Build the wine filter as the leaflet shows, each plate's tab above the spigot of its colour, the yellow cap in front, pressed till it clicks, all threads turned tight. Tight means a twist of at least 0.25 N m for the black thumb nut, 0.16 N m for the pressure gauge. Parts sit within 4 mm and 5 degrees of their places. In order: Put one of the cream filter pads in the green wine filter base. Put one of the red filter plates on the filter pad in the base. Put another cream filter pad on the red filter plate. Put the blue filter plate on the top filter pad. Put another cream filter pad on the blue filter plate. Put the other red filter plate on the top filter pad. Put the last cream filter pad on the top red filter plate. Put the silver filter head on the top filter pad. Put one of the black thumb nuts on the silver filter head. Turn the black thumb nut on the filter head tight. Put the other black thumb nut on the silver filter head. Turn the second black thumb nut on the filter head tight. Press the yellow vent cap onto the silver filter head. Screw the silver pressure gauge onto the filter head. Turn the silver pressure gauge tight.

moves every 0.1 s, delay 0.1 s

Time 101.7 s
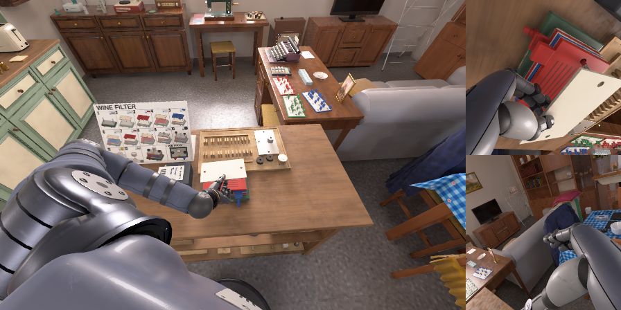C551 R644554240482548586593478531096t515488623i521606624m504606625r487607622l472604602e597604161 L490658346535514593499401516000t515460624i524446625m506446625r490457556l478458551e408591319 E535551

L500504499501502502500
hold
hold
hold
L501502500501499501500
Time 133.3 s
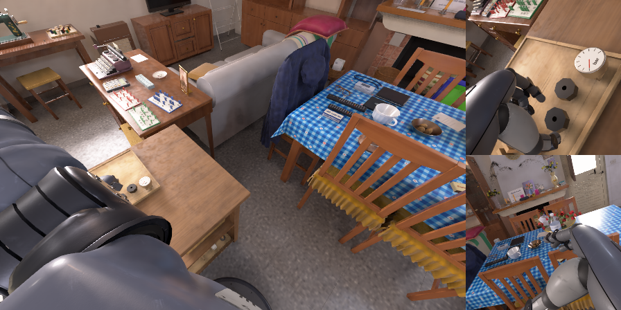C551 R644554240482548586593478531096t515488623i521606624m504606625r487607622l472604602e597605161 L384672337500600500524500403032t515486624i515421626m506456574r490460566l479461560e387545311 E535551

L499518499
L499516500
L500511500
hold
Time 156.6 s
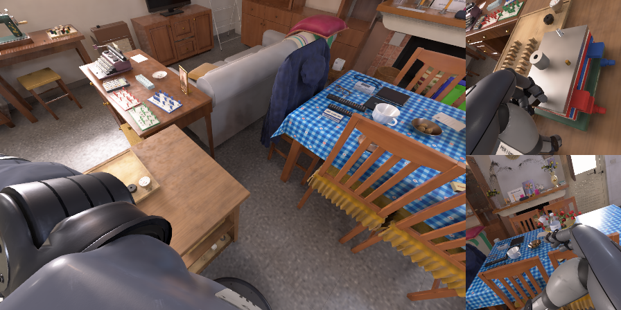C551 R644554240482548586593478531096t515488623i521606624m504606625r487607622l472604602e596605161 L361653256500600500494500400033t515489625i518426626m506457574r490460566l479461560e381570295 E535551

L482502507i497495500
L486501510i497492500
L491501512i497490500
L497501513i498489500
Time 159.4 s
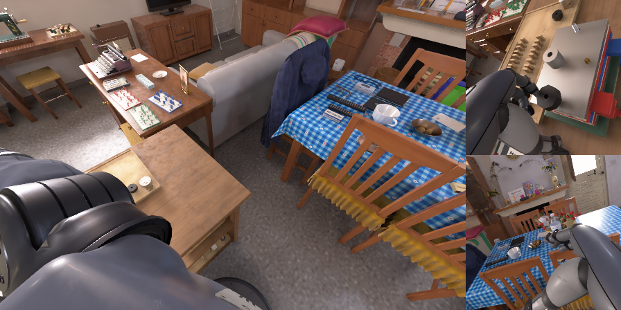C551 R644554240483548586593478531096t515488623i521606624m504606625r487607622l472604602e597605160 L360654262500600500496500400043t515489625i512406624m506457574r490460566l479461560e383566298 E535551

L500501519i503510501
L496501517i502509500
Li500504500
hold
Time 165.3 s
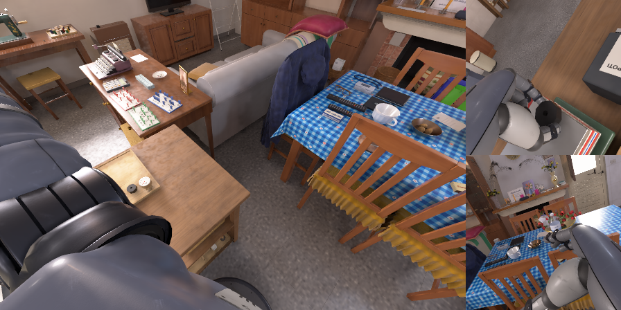C551 R644554240482548586593478531096t515488623i521606624m504606625r487607622l472604602e596605161 L360654269501600500480500598018t519475624i514429625m506455563r490457556l478458550e391538315 E535551

L498499498500513501500t490463484
L497499498500513501500
L497499498500513500500
L497499498499513501500t489463484
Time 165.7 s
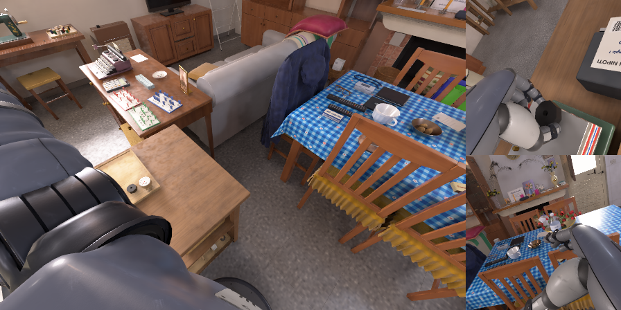C551 R644554240482548586593478531096t515488623i521606624m504606625r487607622l472604602e596605161 L361654269500600501496499600018t519475624i514429625m507455563r490457556l478458550e392537316 E535551

L497499498499512501500
L497499498500508501500
hold
hold
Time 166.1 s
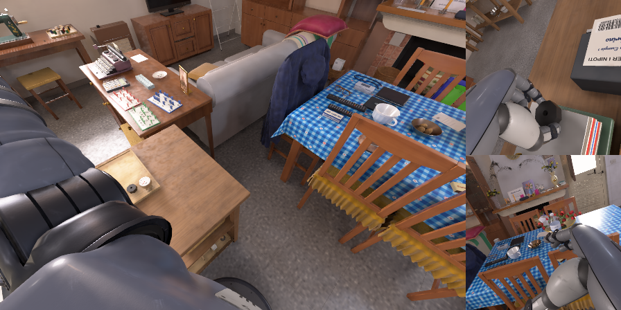C551 R644554240482548586593478531096t515488623i521606624m504606625r487607622l472604602e596605161 L361654269500600500507499600018t519474624i514429625m506455563r490457556l478458550e393536317 E535551

L499500499500500500500
hold
L499500499
hold
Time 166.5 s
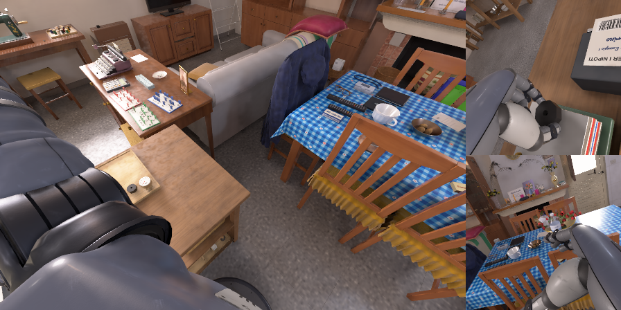C551 R644554240482548586593478531096t515488623i521606624m504606625r487607622l472604602e597605161 L361654269501600501506499600018t519474624i514429625m507455563r490457556l478458550e393536317 E535551

L500500500500500500500
hold
hold
hold
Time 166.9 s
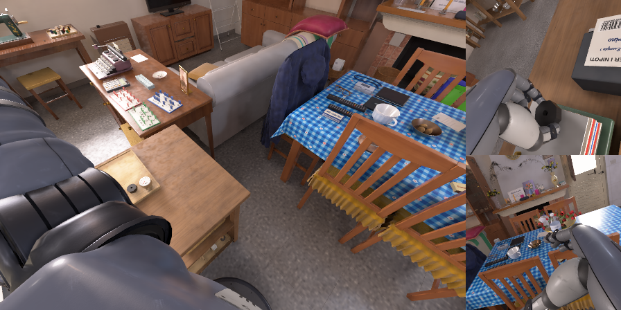C551 R644554240482548586593478531096t515488623i521606624m504606625r487607622l472604602e597605161 L361654269501600501504499600017t519474624i514428625m507455563r490457556l478458550e393536317 E535551

Lt491465485
L499500499500504500500t495483495i504519495
L498499498500506501500t500501500i500500501
L497499498499505501500t500501500i500498500
Lt498502500i500497500
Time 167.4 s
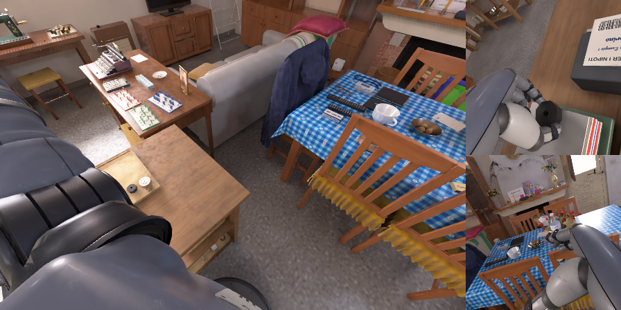C551 R644554240482548586593478531096t515488623i521606624m504606625r487607622l472604602e596605161 L360654269500600500508500600021t520477625i514427626m506455563r490457556l478458550e393536317 E535551

Lt499503499i500497499
Lt498510500i500492500m500501503r500502502l500501502
Lt497511499i501494500m500501506r500501504l500501503
Lt497506500i501498500r500502507l501502506
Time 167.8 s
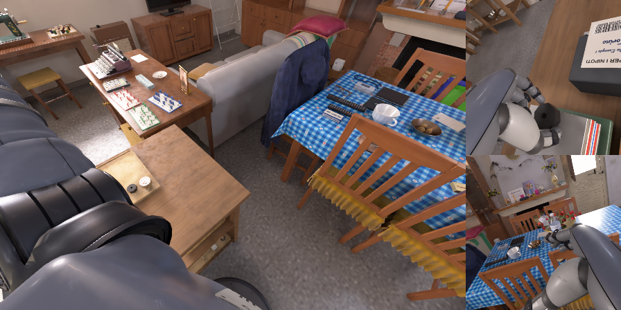C551 R644554240482548586593478531096t515488623i521606624m504606625r487607622l472604602e597605161 L360654269500600500509500600032t518485624i514420625m507456565r490458557l478459552e394537317 E535551

Li501501500m500500506l500501503
Lm500500506r500501503
Lt499499500r500500502l500500502
Lt499499500r500500502
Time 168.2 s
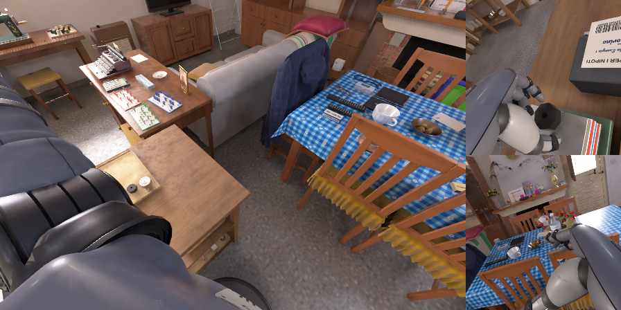C551 R644554240482548586593478531096t515488623i521606624m504606625r487607622l472604602e597605161 L360654269500600500509500600033t516487624i515421625m506456573r490459563l478460556e394537317 E535551

L500493500
L501482500500499500500m500500501r500500502l500500502
L501477503501494501500
L502480508501487503500r500501501
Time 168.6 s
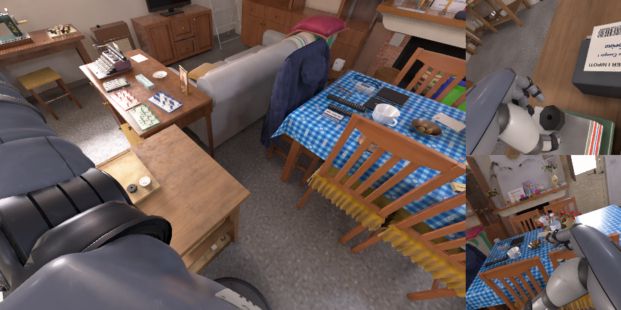C551 R644554240482548586593478531096t515488623i521606624m504606625r487607622l472604602e597605161 L360648269499600500506500600033t515486624i515421625m506456574r490459565l478460558e395531317 E535551

L503486512501483505500
L503491516501482506500l501501501
L504494519502482506500
L505496521503482507500
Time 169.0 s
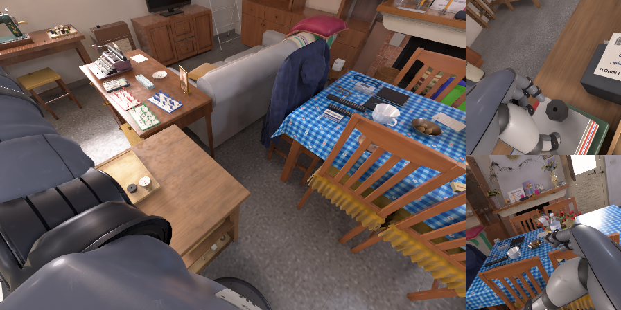C551 R644554240482548586593478531096t515488623i521606624m504606625r487607622l472604602e597605161 L361644276491600501480497598033t515486624i515421625m506456574r490460566l479461560e397527318 E535551

L505498521504483507500
L506499521505483507500
L506500521506483506500
L507501522507483505500
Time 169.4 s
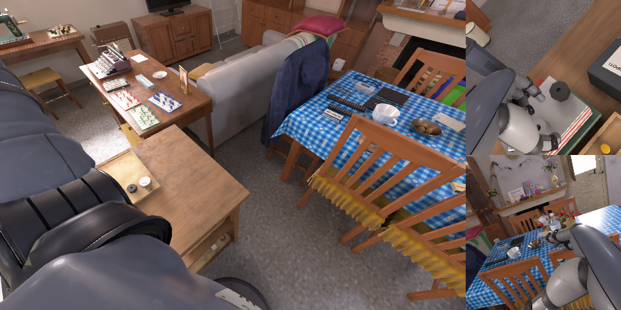C551 R644554240482548586593478531096t515488623i521606624m504606625r487607622l472604602e597605161 L363643285480598504457488589033t515486624i515421625m506456574r490460566l479461560e399524319 E535551

L507502523508483505500
L507502523508483505500
L508503522508483503500
L508503522509483502500
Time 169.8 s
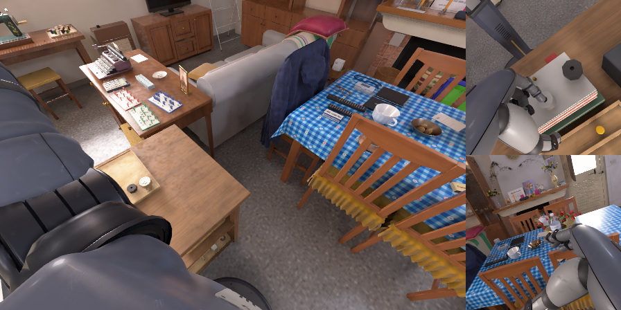C551 R644554240482548586593478531096t515488623i521606624m504606625r487607622l472604602e597605161 L366644295472596508437475574033t515486624i515421625m506456574r490460566l479461560e399521318 E535551

L508504522510484501500
L508504522510484500500
L508505523509483499500
L508505523509483499500
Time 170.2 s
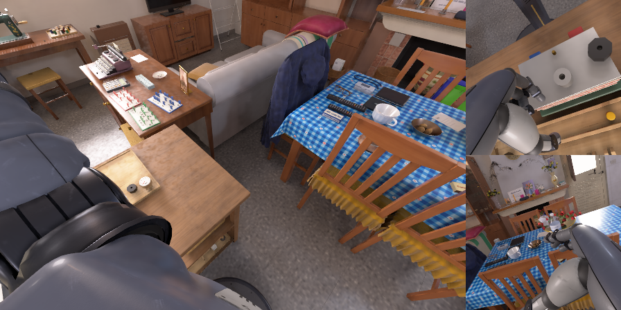C551 R644554240482548586593478531096t515488623i521606624m504606625r487607622l472604602e597605161 L369646305468594514422466552033t515486624i515421625m506456574r490460566l479461560e397520315 E535551

L508506522509484497500
L509506522509484496500
L509506521508483495500
L509506521507483495500
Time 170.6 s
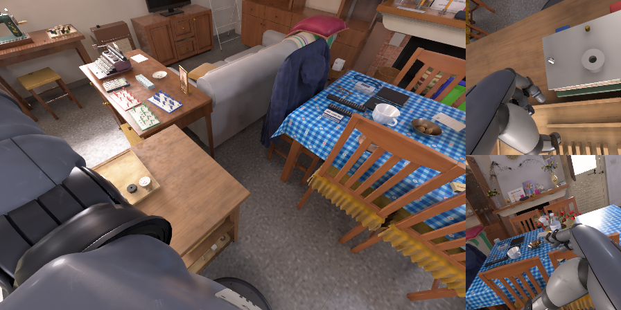C551 R644554240482548586593478531096t515488623i521606624m504606625r487607622l472604602e597605161 L373648314469593518410465526033t515486624i515421625m506456574r490460566l479461560e394521311 E535551

L508507521507483494500
L509507521507484493500
L509507521506484493500
L508507520504483493500
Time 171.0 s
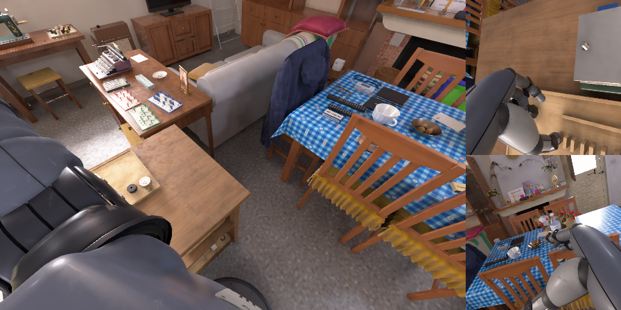C551 R644554240482548586593478531096t515488623i521606624m504606625r487607622l472604602e597605161 L377651323473594519404473500033t515486624i515421625m506456574r490460566l479461560e391525309 E535551

L509508519503483492500
L509508519503483492500
L509508519503483492500
L509508518502483492500
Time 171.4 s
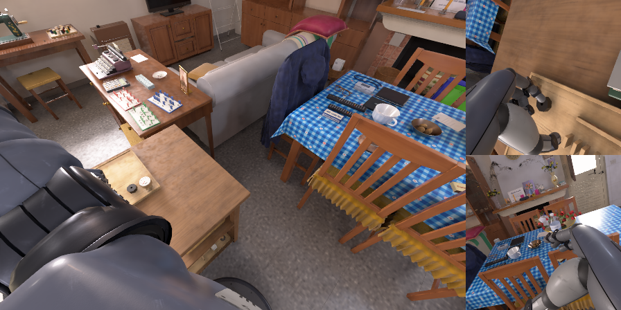C551 R644554240482548586593478531096t515488623i521606624m504606625r487607622l472604602e597605161 L381655332480596517405485474033t515486624i515421625m506456574r490460566l479461560e389530309 E535551

L509509517500483492500
L508509517499483492500
L509509517499482492500
L508509516499482493500
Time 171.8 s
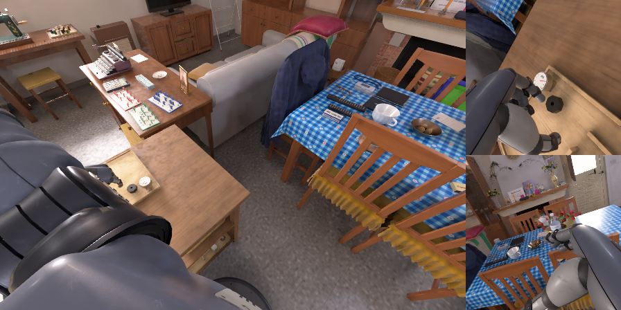C551 R644554240482548586593478531096t515488623i521606624m504606625r487607622l472604602e597605161 L385658339488599512413495451033t515486624i515421625m506456574r490460566l479461560e388536309 E535551

L508511515498483494500
L508511515497483494500
L509511513497482494500
L508512512497482495500
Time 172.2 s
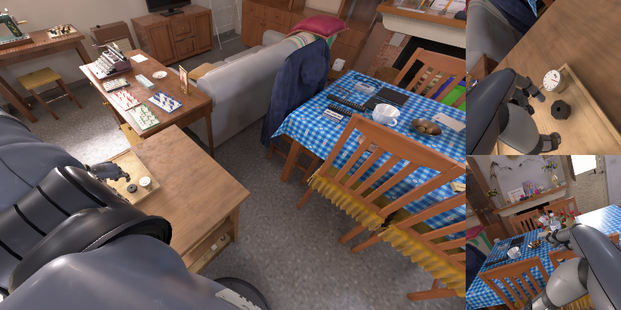C551 R644554240482548586593478531096t515488623i521606624m504606625r487607622l472604602e597605161 L388663345495600505429500430033t515486624i515421625m506456574r490460566l479461560e388541310 E535551

L507513511497482496500
L505514509497482497500
L504513506498484498500
L503510504499488499500
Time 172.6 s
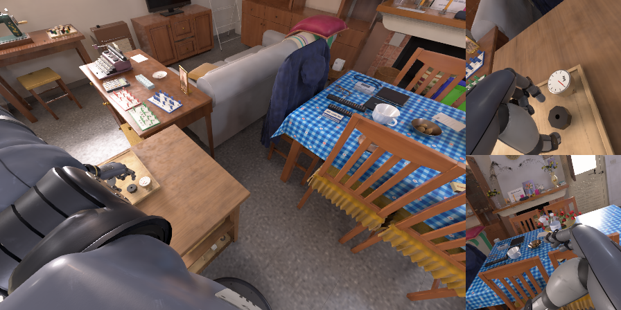C551 R644554240482548586593478531096t515488623i521606624m504606625r487607622l472604602e597605161 L391669348500600500449500414033t515486624i515421625m506456574r490460566l479461560e387546311 E535551

L501506502499493499500
hold
L500500500
hold
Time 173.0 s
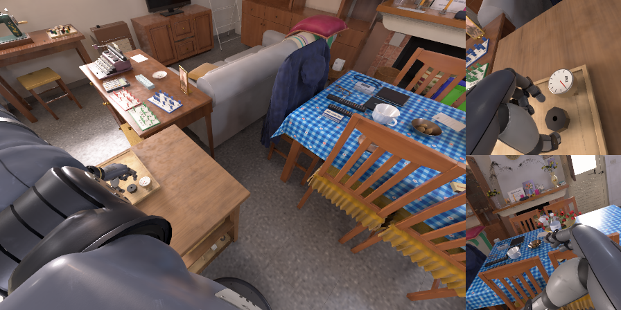C551 R644554240482548586593478531096t515488623i521606624m504606625r487607622l472604602e597605161 L391671349501600500454500411033t515486624i515421625m506456574r490460566l479461560e388547311 E535551

hold
L499505500
L499512499501500501500
L500517499
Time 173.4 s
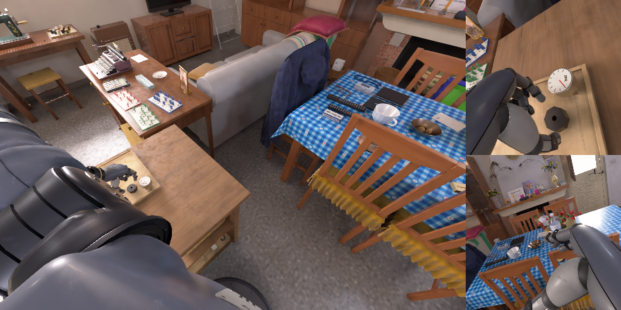C551 R644554240482548586593478531096t515488623i521606624m504606625r487607622l472604602e597605161 L391673349500600500454500411033t515486624i515421625m506456574r490460566l479461560e388549312 E535551

L500518500501500500500
L500513500
L500506499
hold
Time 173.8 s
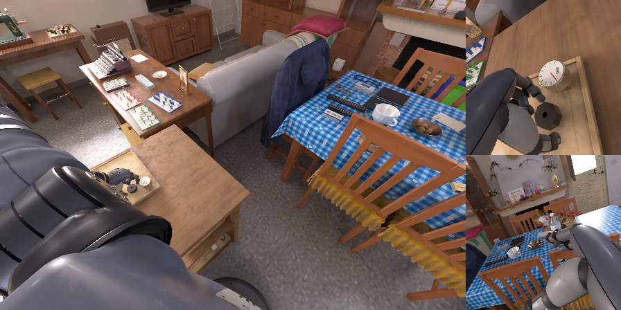C551 R644554240482548586593478531096t515488623i521606624m504606625r487607622l472604602e597605161 L391678349500600501454501411033t515486624i515421625m506456574r490460566l479461560e388555312 E535551

hold
Lt500499500i500501500
Lt500495500i500505500
hold
Lt500495500i500505500
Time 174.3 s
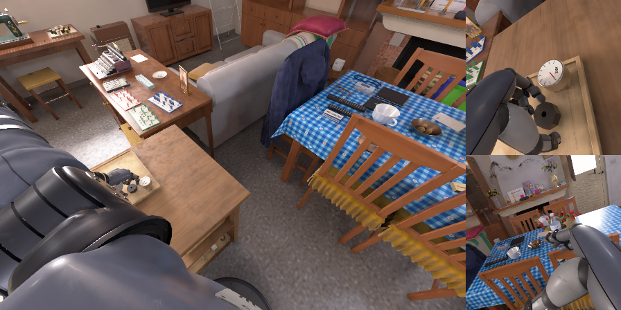C551 R644554240482548586593478531096t515488623i521606624m504606625r487607622l472604602e597605161 L391678349500600501454501411029t515484624i515424625m506456574r490460566l479461560e388555312 E535551

Lt500496500i500505500
Lt500496500i500505500
Li500505500
Lt500496500i500505500
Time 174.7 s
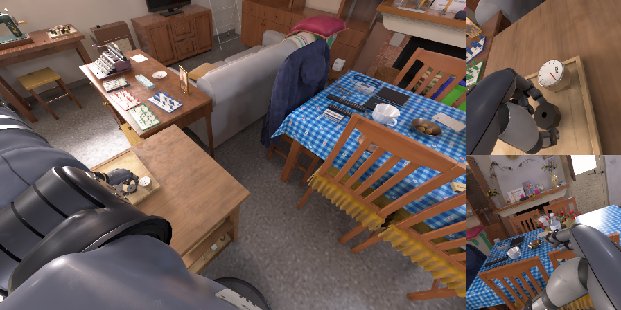C551 R644554240482548586593478531096t515488623i521606624m504606625r487607622l472604602e597605161 L391678349500600501454501411021t515479624i515429625m507456574r490460566l479461560e388555312 E535551

Lt500497500i500503500
Lt500491498i501509498m500500497r500499498l500500498
Lt501484497i502515496r500500497
Lt501483496i502516495m500500497l501500497
Lt501482496i502518495m500500497r500500497
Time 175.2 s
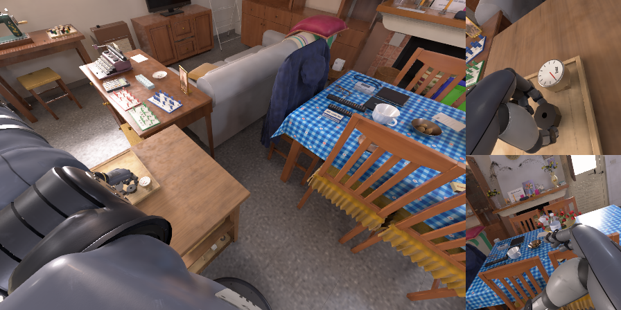C551 R644554240482548586593478531096t515488623i521606624m504606625r487607622l472604602e597605161 L391678349500600501454501411019t515478624i515431625m507456572r490460563l479461558e388555312 E535551

Lm500500497r500500497l501499497
Lm500500497r500500497
Li503517496m500500497r500500497l500500498
L500494500m500500497r500500497l500500498
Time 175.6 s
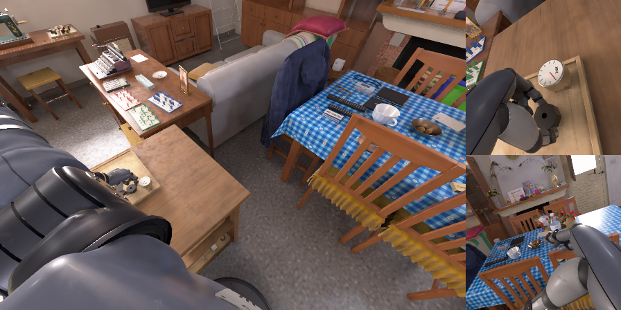C551 R644554240482548586593478531096t515488623i521606624m504606625r487607622l472604602e597605161 L391678349500600501454501411019t515478624i515431625m507456568r491460560l479460554e388555312 E535551

L500485500
L499474496501500501500m500500497r499499498l500499498
L498465488504499503500
L497463475506499506500
